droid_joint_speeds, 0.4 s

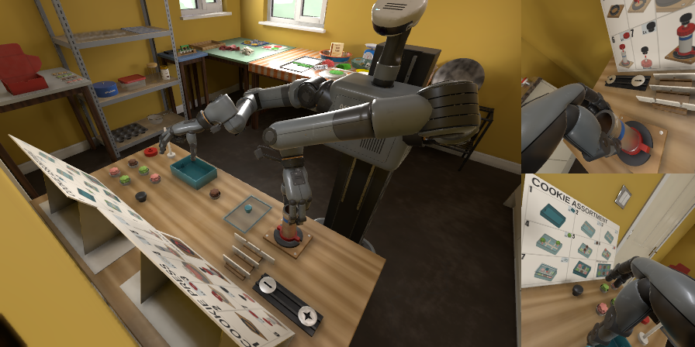R joints -2 70 0 128 19 -84 83, 536 -448 168, 31 -14 -94, 63 -71 31, 86, tips 16 -5 124, 28 97 125, 6 98 125, -13 40 67. L joints 116 28 -103 94 -86 92 -41, 458 -24 114, -1 0 -100, -55 -83 0, 36, tips 17 -21 123, 26 -74 124, 6 -73 124, -13 -42 57. Torso joints 572. Base. Camera 893 229 647, -60 -51 -62, -66 75 2

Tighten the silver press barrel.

[0.00, 0.00, 0.00, 0.00, 0.00, 0.00, 0.00, 0.10, 0.000, 0.000, 0.000, 0.000, 0.000, 0.000, 0.000, 0.000, 0.000, 0.000, 0.000, 0.000, 0.06, 0.57, -0.03, 0.75, -0.74, -0.95, -1.28, 0.78, 0.000, 0.000, 0.000, 0.000, 0.000, 0.000, 0.000, 0.000, 0.000, 0.000, 0.000, 0.000, 0.001, 0.000, 0.000, 0.000]
